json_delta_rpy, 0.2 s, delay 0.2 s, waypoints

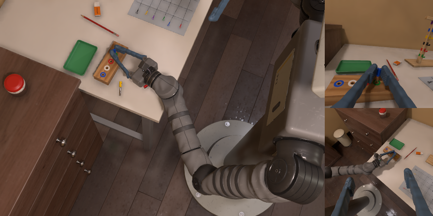R 374 -199 1208, 44 41 -80, 65 -76 -3, 124. L 637 -125 866, 91 -41 -9, -41 -91 -1, 9. Camera 349 472 2210, 5 -31 -95, -97 -25 3

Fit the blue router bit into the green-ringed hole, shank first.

{"right": {"position": {"x": 0.1, "y": 0.0, "z": 0.0}}, "left": {"position": {"x": -0.1, "y": 0.3, "z": -0.3}, "rotation": {"roll": 0.1, "pitch": 0.1, "yaw": 0.0}, "grip": 0.19}}
